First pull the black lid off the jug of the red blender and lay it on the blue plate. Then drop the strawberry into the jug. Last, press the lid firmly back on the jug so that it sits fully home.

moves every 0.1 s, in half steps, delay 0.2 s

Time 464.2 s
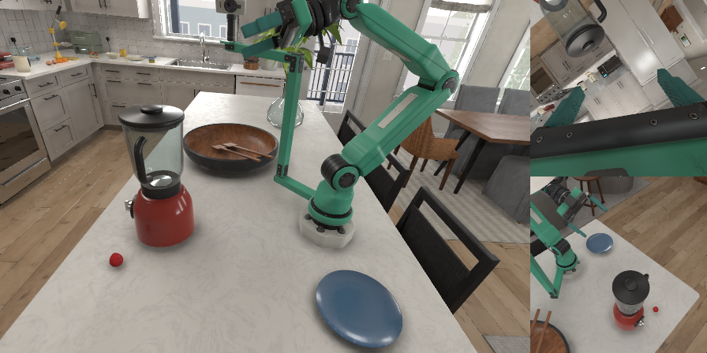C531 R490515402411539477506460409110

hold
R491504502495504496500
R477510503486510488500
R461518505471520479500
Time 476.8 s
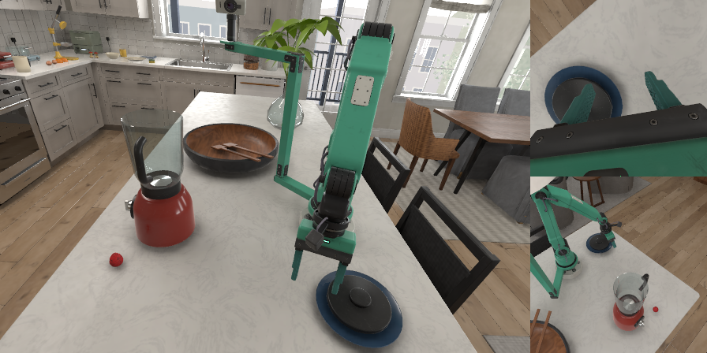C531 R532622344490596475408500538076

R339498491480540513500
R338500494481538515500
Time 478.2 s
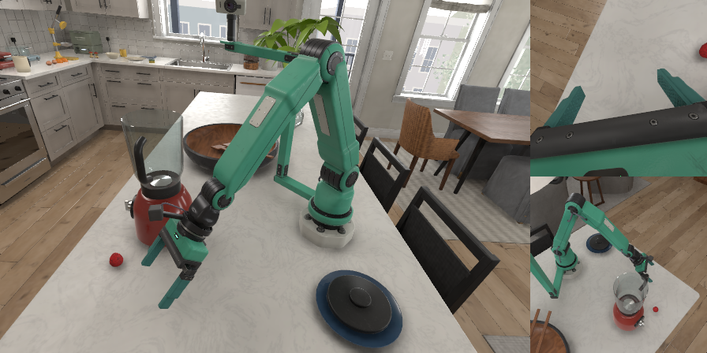C531 R448626342446575463444500583110

R356536533491520517500
R362538541492518516500
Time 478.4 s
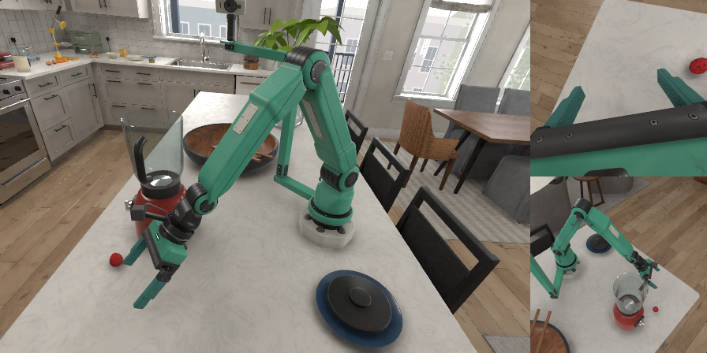C531 R436628343440571463448500585110

R374538547493518513500
R400534550496516511500
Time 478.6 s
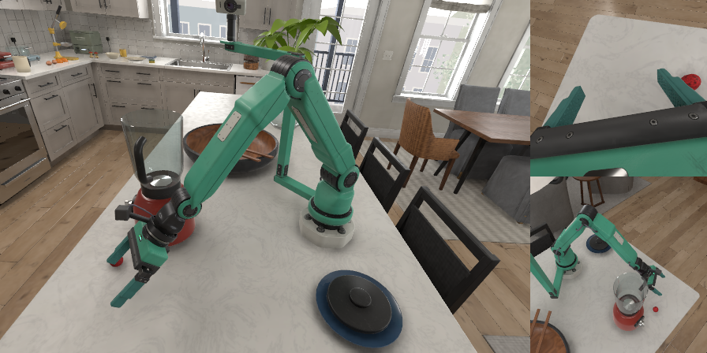C531 R425631346435568465452500588110

R426526545496512508500
R456516531498508504500
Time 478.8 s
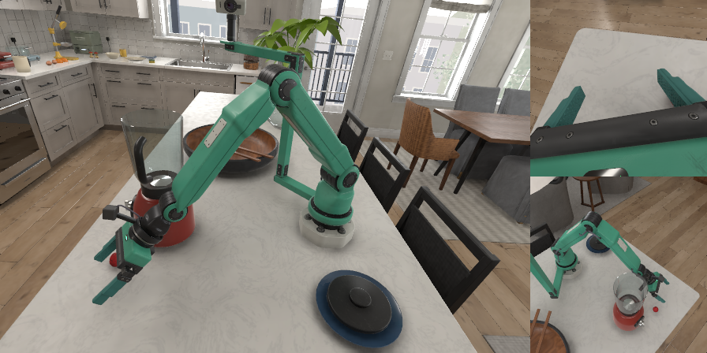C531 R416634349432565467457500590110

hold
R492504509
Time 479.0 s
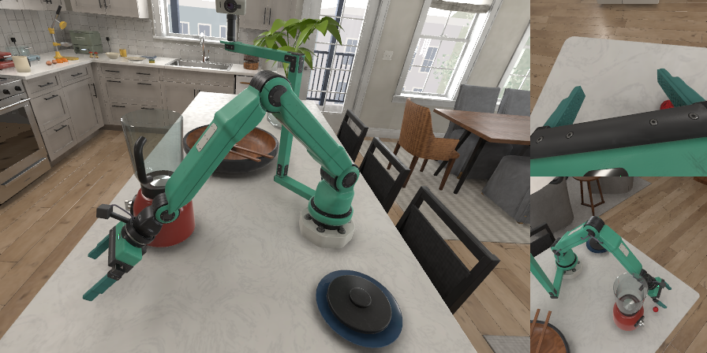C531 R412635352430564468459500591110

hold
hold
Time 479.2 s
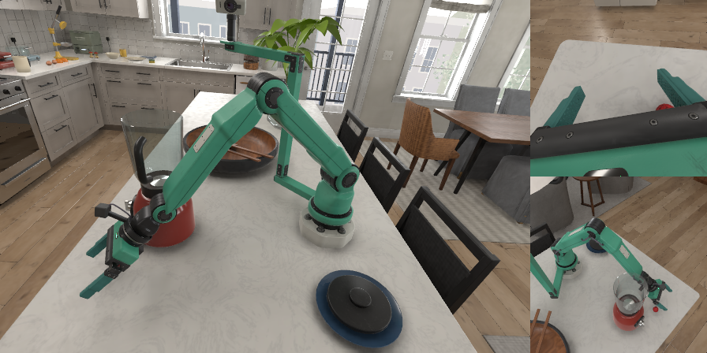C531 R411636353430564469460500591110

hold
R499506516500502497500
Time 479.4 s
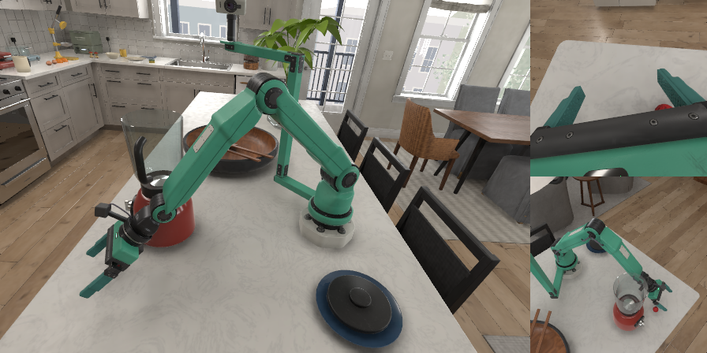C531 R411636353429564469460500592110

R499512528502504493500
R505520542506506485500
R512528549510506480500
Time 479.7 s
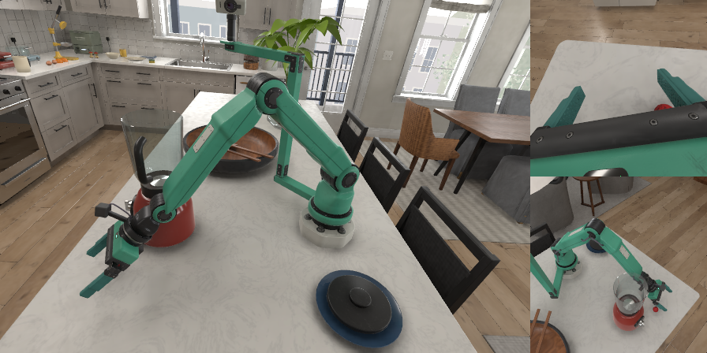C531 R411636354430564469460500592110

R523536546512506473500
R532544541511504469500
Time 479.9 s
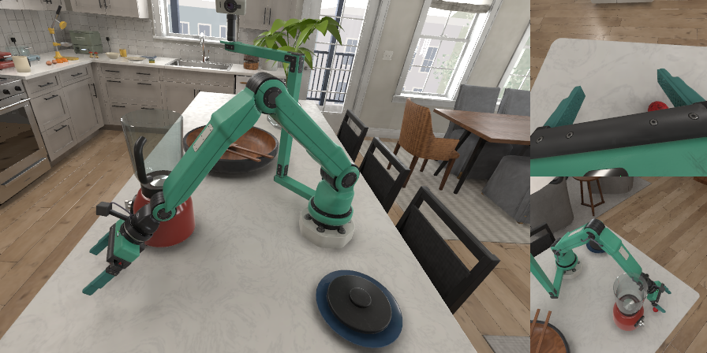C531 R411638358432567472462500592110

R533540530512504470500
R530534520510502474500
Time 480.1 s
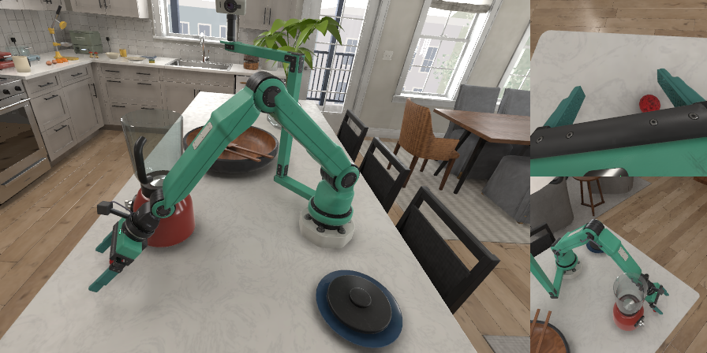C531 R413641361436573475463500593110

R520522510507500482500
hold
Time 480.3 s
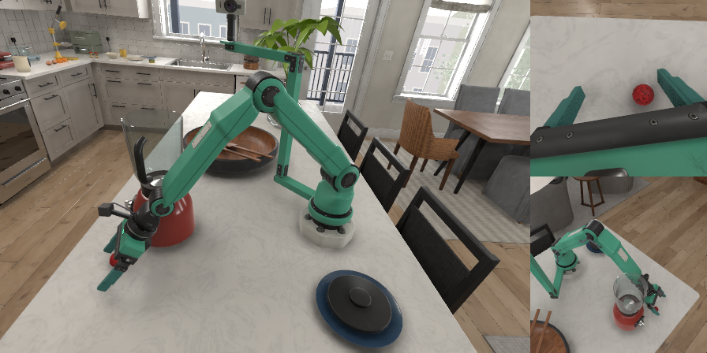C531 R415644364443579478464500593110

hold
hold
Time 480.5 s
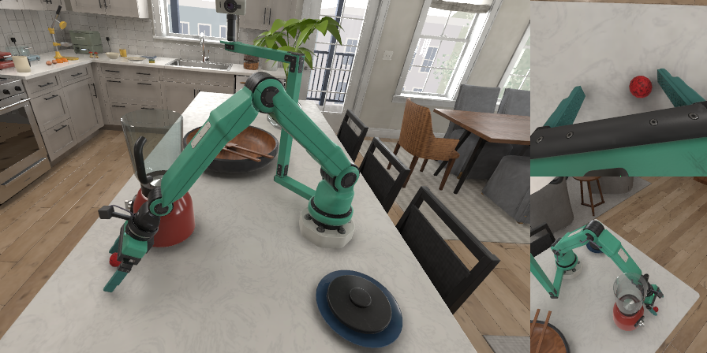C531 R417646365446582479464500593110

hold
R500500500500500500460
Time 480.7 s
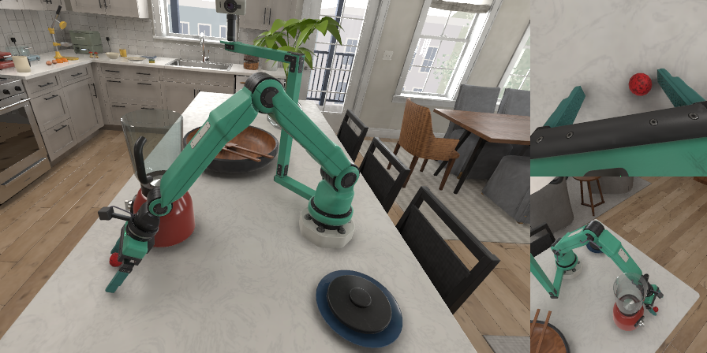C531 R417646365447582480464500593110

R500500500500500500460
R500500500500500500460
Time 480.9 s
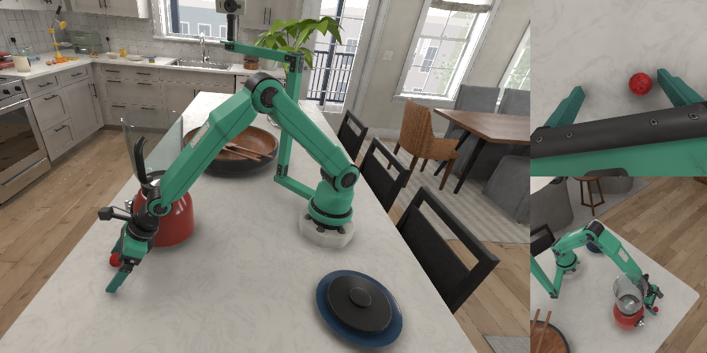C531 R417646365447583480464500593104

R500500500500500500460
R500500500500500500463
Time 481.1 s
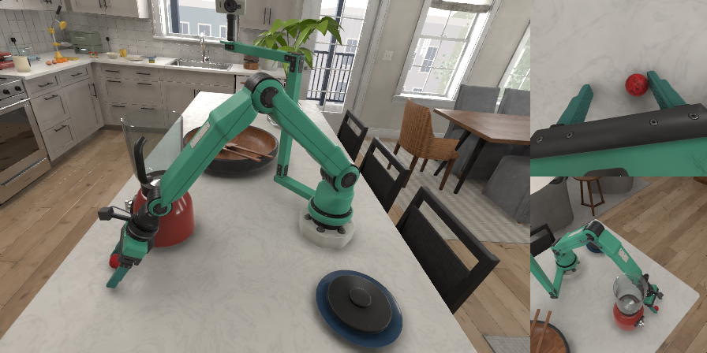C531 R417646365447583480464500593064

hold
hold
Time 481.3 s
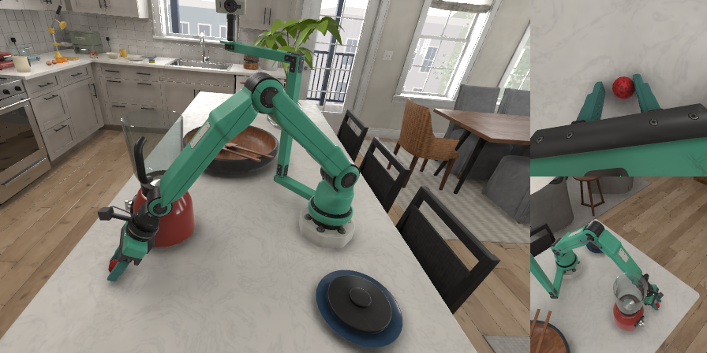C531 R417646365447583480464500593030

hold
hold
hold
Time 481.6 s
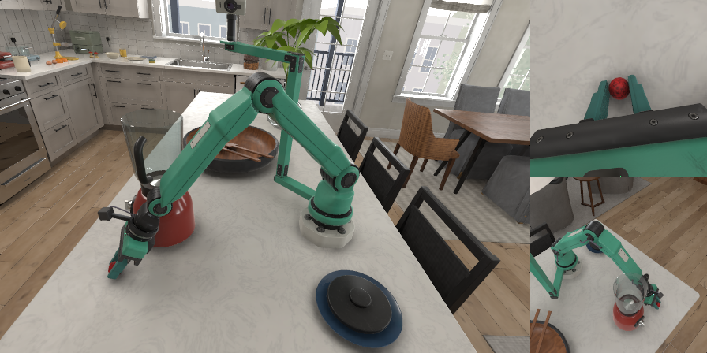C531 R417646365447583480464500593029

R507496487500498500500
R517488469500494500500
R530470447500488500500
R539450429500484500500
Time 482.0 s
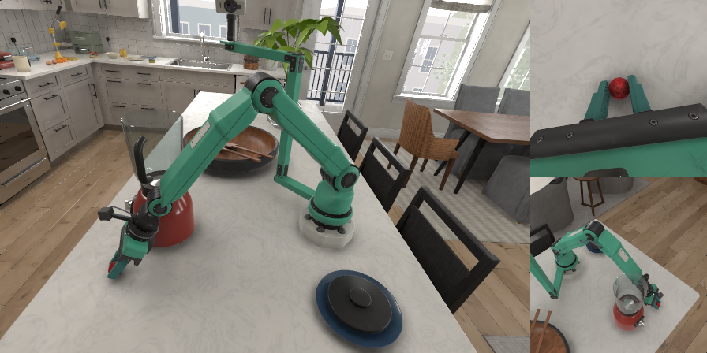C531 R418646364447583479464500593029

R542420424502484499500
R542394427500484497500
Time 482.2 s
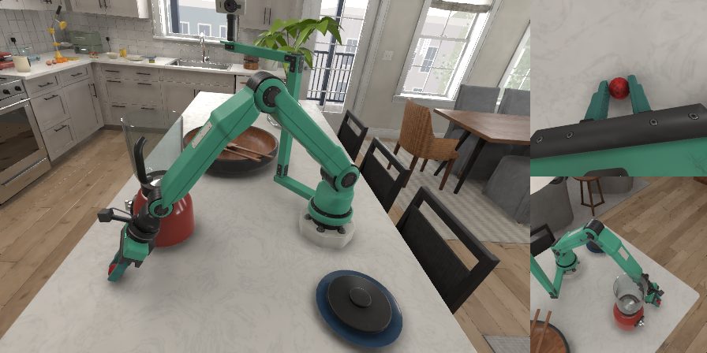C531 R420644360448582478461500592029

R538374438502486496500
R534362449502490496500
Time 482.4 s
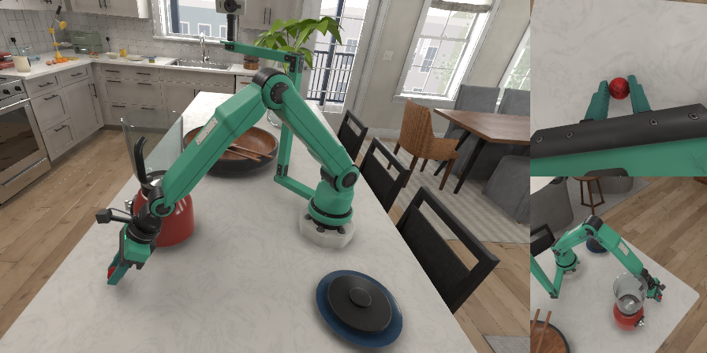C531 R424638354449583476456500590029

R532354463502492496500
R529352475502494496500
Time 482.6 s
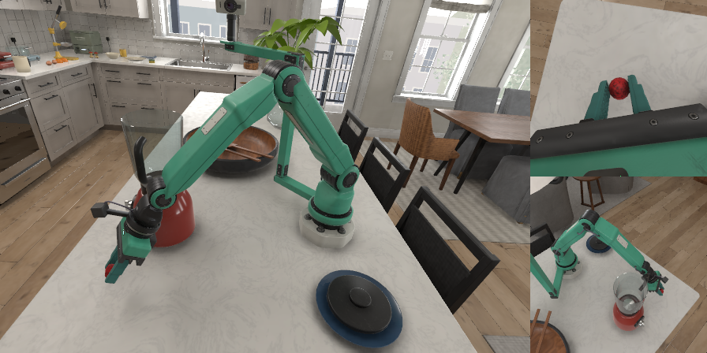C531 R426627349451583474453500588029

R527350489502496496500
R522348503502498496500
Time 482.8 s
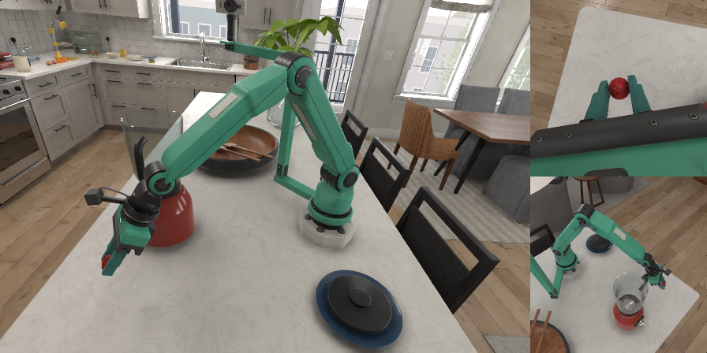C531 R429616346453584473451500587029

R519350515504500495500
R518352529504504495500
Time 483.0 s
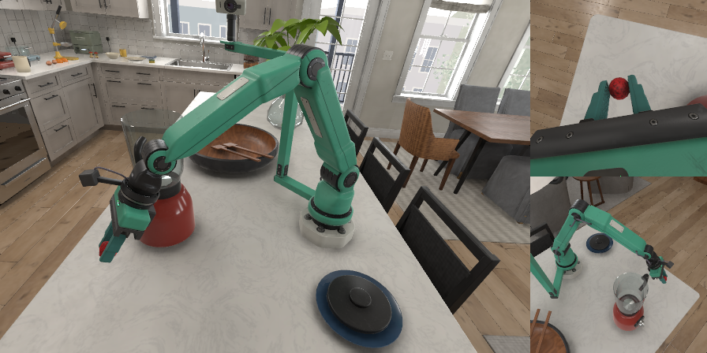C531 R431604345454585473450500587029

R517356545504506495500
R515360562504510495500
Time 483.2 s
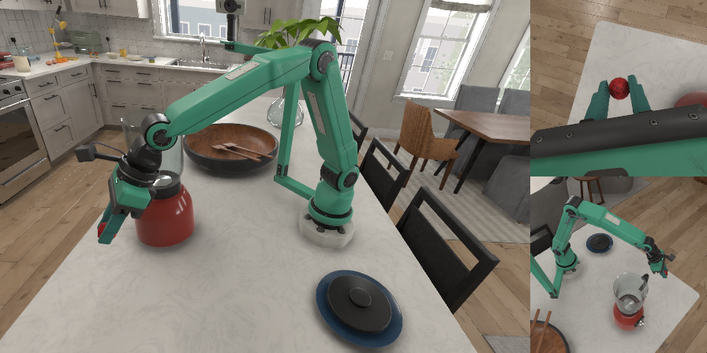C531 R432592346455585474450500587029

R512368577504512495500
R510376591504516495500
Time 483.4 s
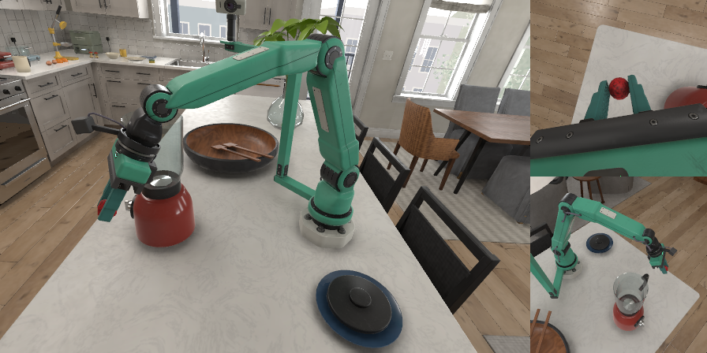C531 R434581350456586476452500588029

R508388605502520496500
R508402618502522496500
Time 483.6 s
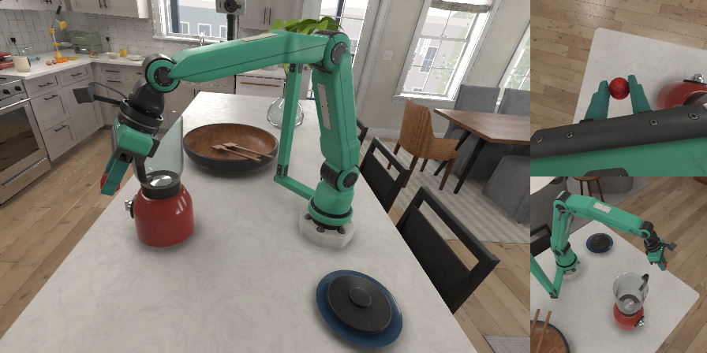C531 R435570356456587478455500589029

R506418632502526496500
R503434642502528496500
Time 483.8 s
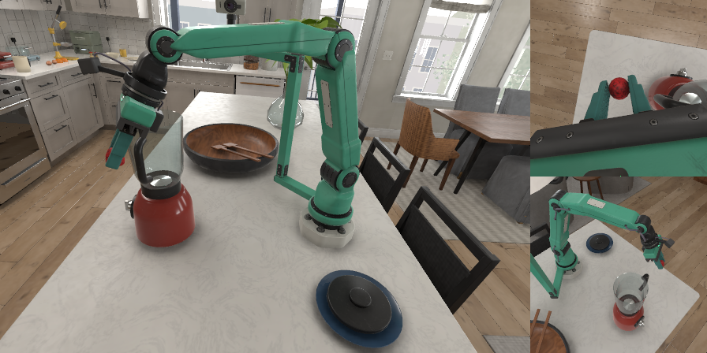C531 R435561364456588480460500592029

R502454650501530494500
R500476654501532494500
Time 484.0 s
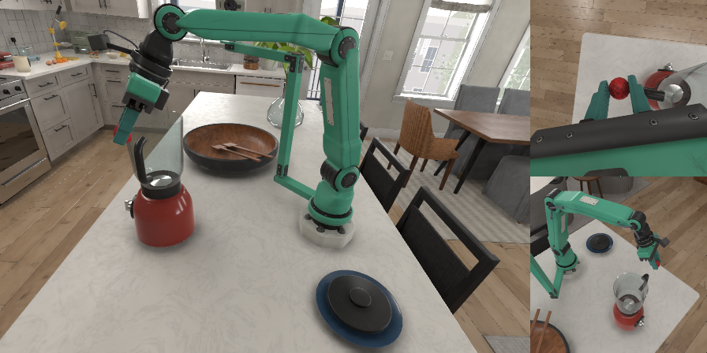C531 R436555374456588484466500594029

R499510650502532496500
R500544637502528496500
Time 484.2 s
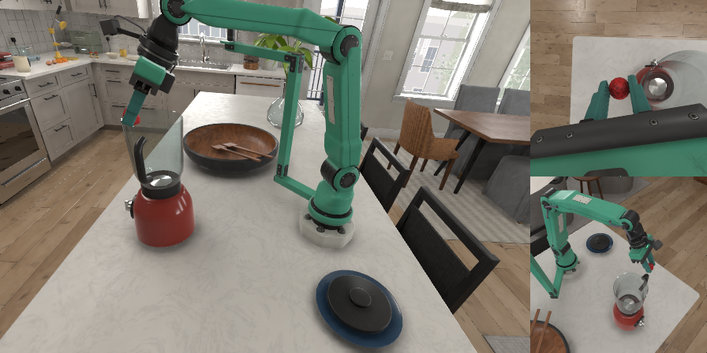C531 R436551386456589488474500597029

R499578600500520497500
R500600558
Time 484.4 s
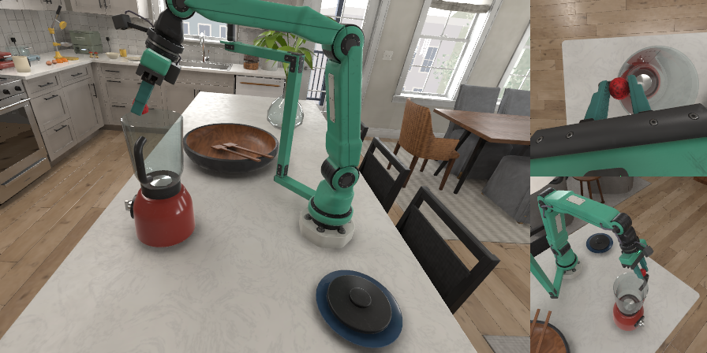C531 R436552397456589492483500598029

R501596527
R501578512500502500531
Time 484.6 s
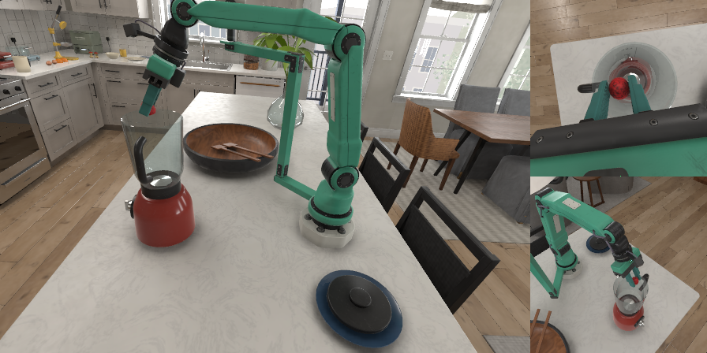C531 R436558405456590495488500599029

R499548506
R500526503
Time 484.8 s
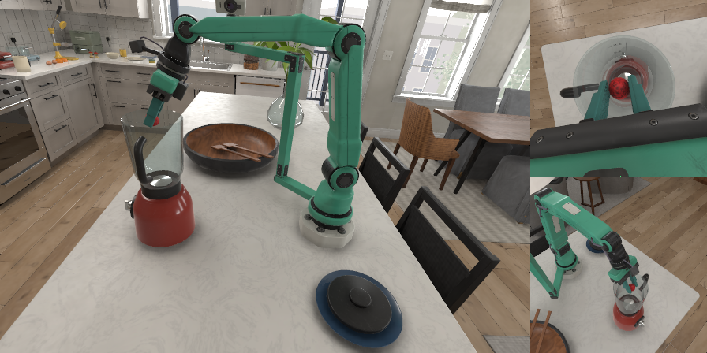C531 R436566407456590495489500599029

hold
hold
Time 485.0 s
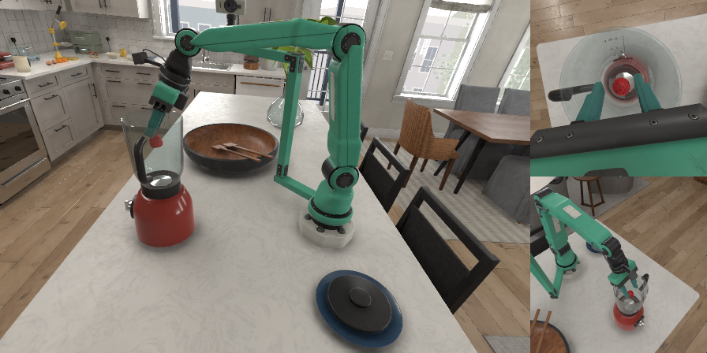C531 R436570407456590495490500599060

hold
hold
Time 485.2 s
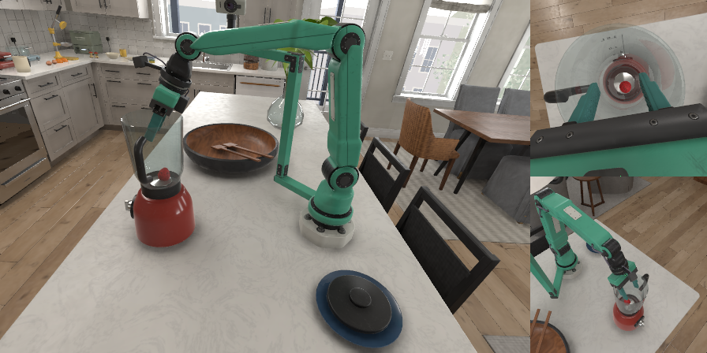C531 R436570407456590495490500599060

R500478500
R502454499
R506420498
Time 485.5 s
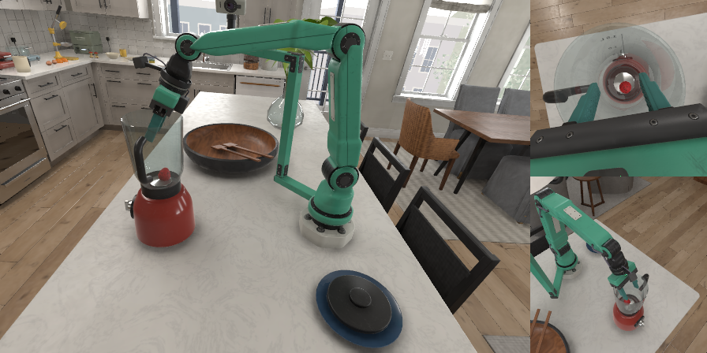C531 R436570407456590495490500599060

R515398493500498500500
R548404480500494497500
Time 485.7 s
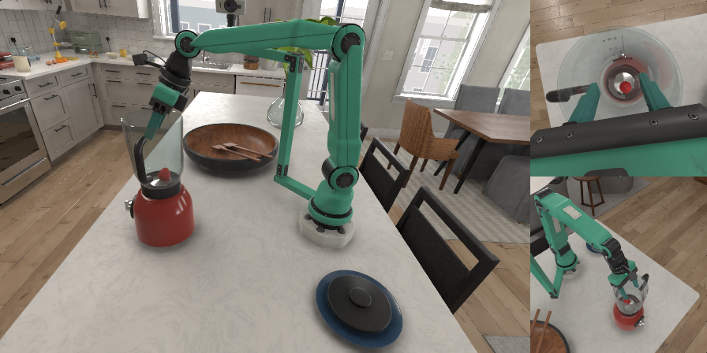C531 R436567407456590495490500599060

R586426464501488494500
R617460452501484494500
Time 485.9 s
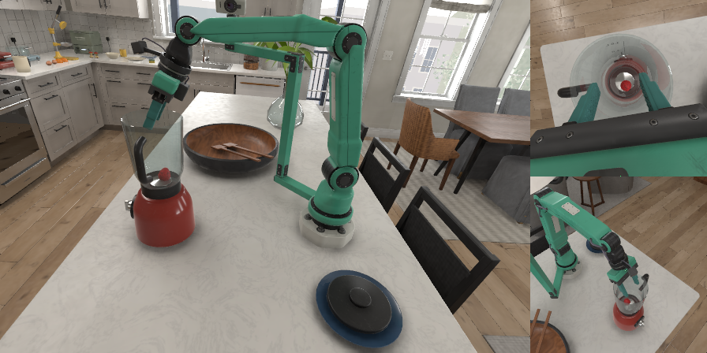C531 R437558407456590495489500599060

R632488446501480492500
R638510444501478492500
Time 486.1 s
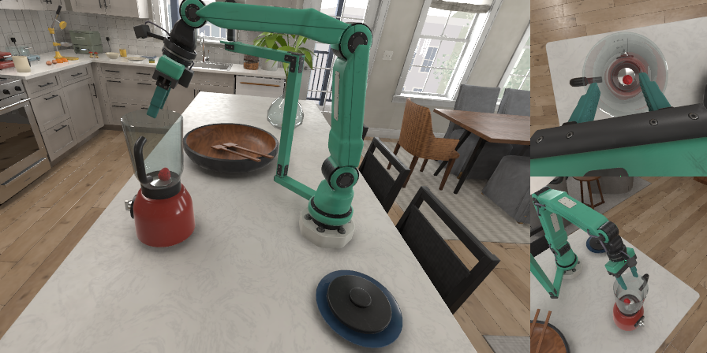C531 R444553404458590494486500599060

R640526442501476492500
R640536439503474490500
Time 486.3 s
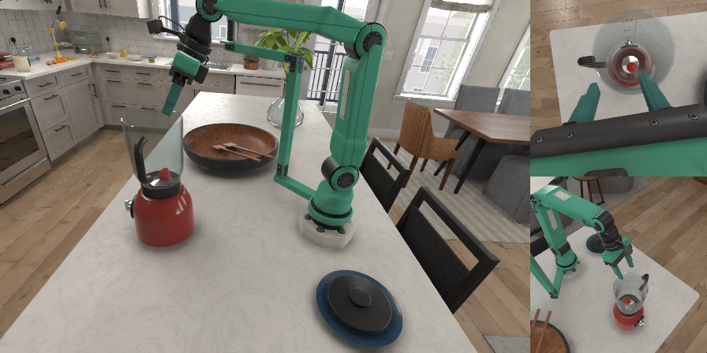C531 R454552400460591492481500598060

R640544439503472490516
R637548439504468489500
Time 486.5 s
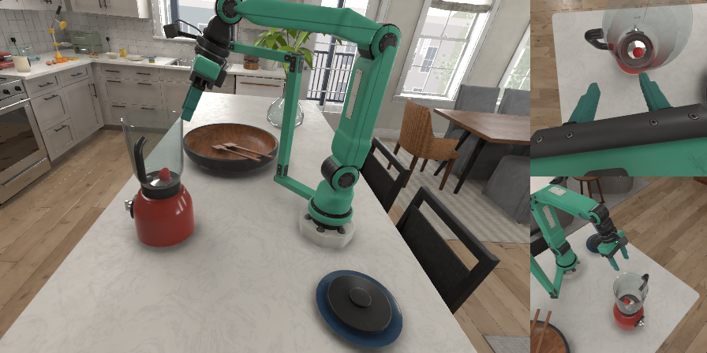C531 R465554395462592490474500597060

R637554439504466489500
R636558440504462489500
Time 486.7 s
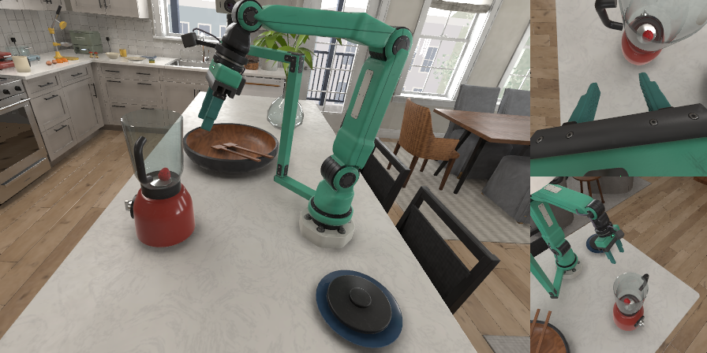C531 R476557391465593488467500594063

R636562440504460489500
R633564440504456489500
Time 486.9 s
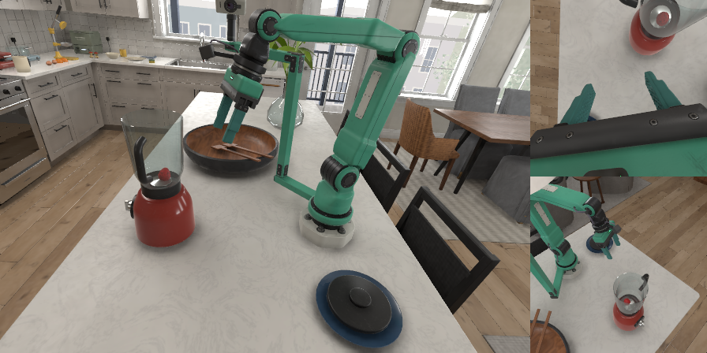C531 R487561386469594486458500591076

R633568440507454489500
R630570442507452489500
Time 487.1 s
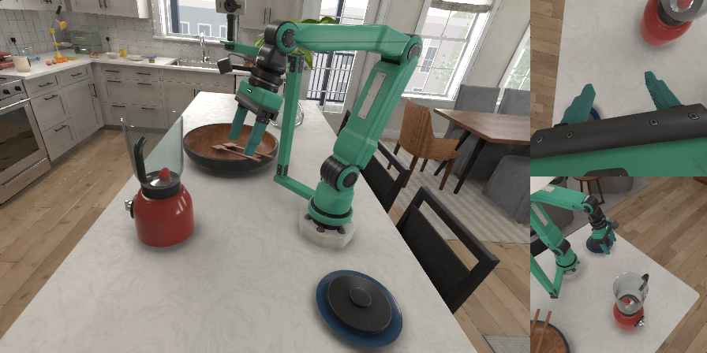C531 R497566382473595484448500586076

R627570445508450491500
R621570447507448492500
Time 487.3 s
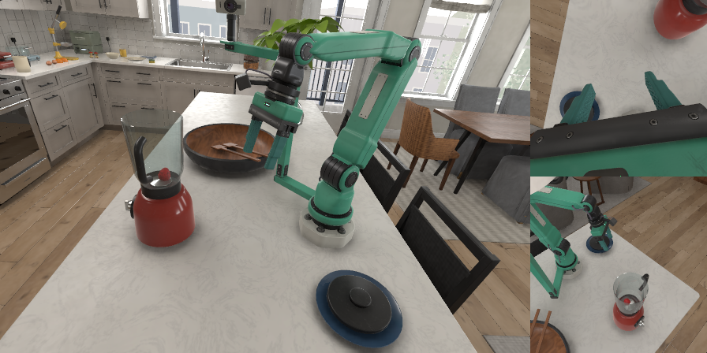C531 R507571378477596483438500579076

R616570448507448492500
R613572450508448494500
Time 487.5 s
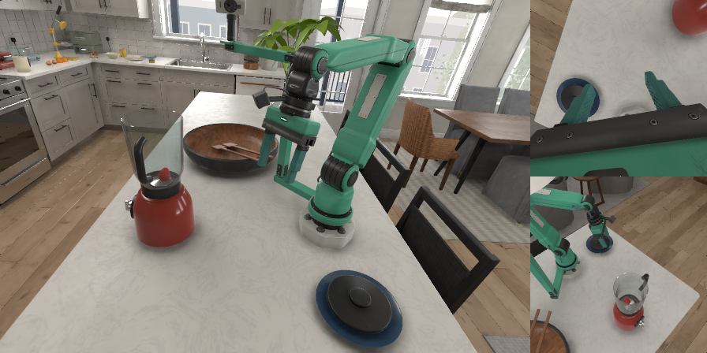C531 R516577374482597482428500569076

R612572452508448494500
R610576453508448494500
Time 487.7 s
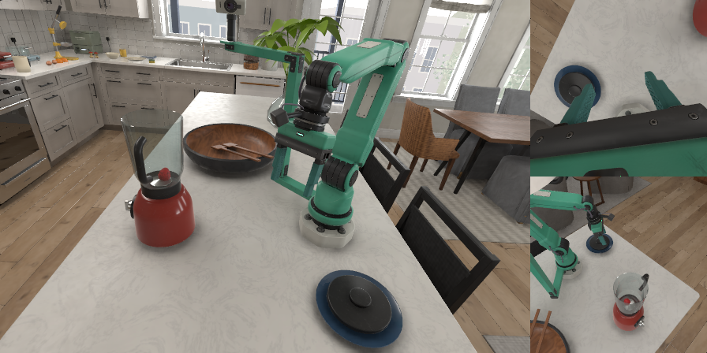C531 R525582371486597482419500559076

R610578453508448497500
R610582453508448497500
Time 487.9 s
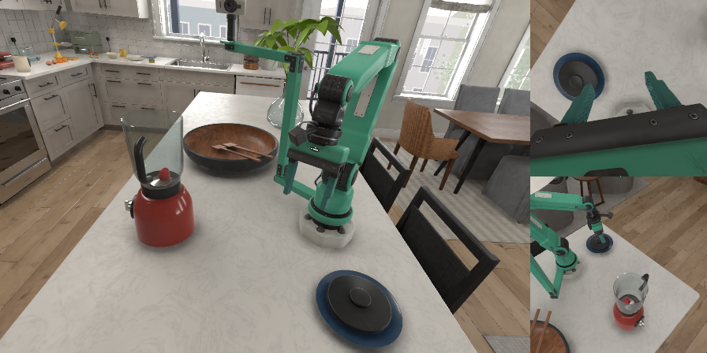C531 R533588367490598482412500547076

R610586453508448497500
R610594453506450498500
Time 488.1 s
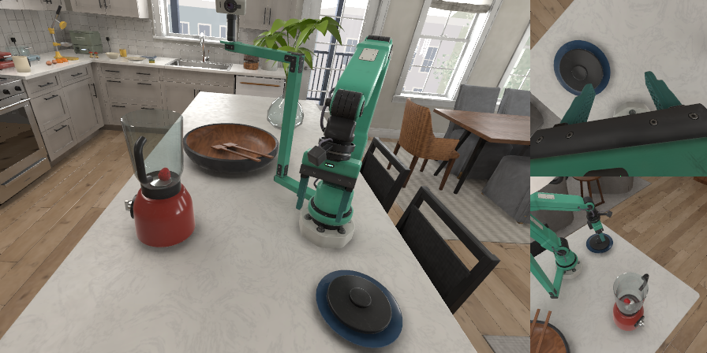C531 R541594364494598483406500534076

R609600454506452498500
R601606457506456498500
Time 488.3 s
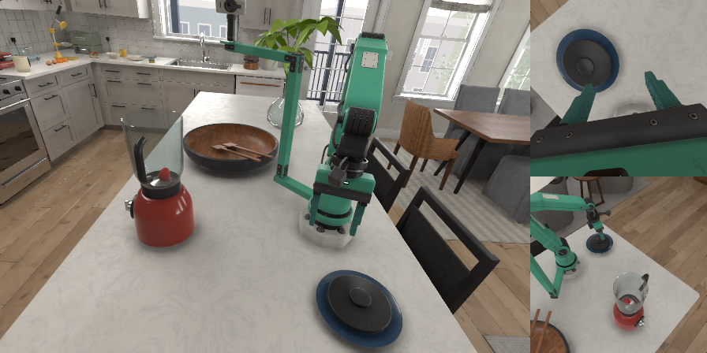C531 R549601360497599485402500520076

R590608463506462501500
R568596470504472499500
